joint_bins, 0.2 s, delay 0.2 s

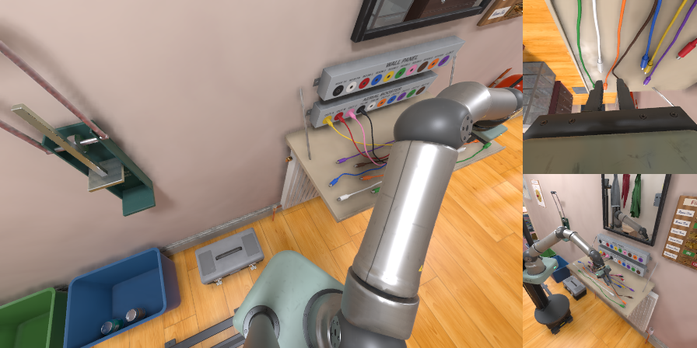R joints -24 54 -53 73 46 37 -6, 780 -108 966, 51 -25 -82, 44 90 0, 21. Torso joints 480. Camera -12 190 1476, 42 31 -85, 59 -81 0

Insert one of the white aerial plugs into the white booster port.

131 131 128 124 128 129 131 50 128
